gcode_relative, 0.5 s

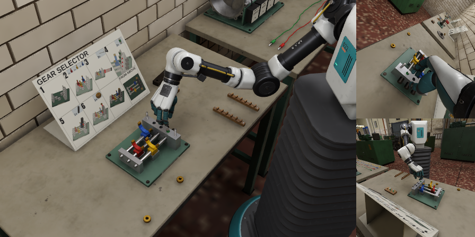R 566 -151 967, 0 0 -100, 57 82 0, 23, tips 15 28 125, 24 66 126, 7 66 126, -10 40 66, -21 39 59. Base. Camera 650 798 1954, -9 -69 -72, -99 12 1

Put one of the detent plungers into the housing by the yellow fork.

G91 G1 X1.1 Y16.2 Z-0.3 A-0.1 B0.1 C3.5 S23.2
